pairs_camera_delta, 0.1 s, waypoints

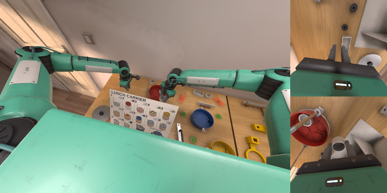R 130 11 705, -19 61 77, 40 77 -50, 43. L -135 -64 774, 0 54 84, -37 78 -50, 17. Base. Camera 738, 0 -54 -84

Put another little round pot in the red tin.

R: position x=-46 y=-40 z=+67 rotation rx=+0.6 ry=-0.2 rz=+0.2 grip=-10 | L: position x=+0 y=+0 z=+0 rotation rx=-0.1 ry=+0.2 rz=-0.2 | base forward=+0 left=-1 turn_left=+0.0
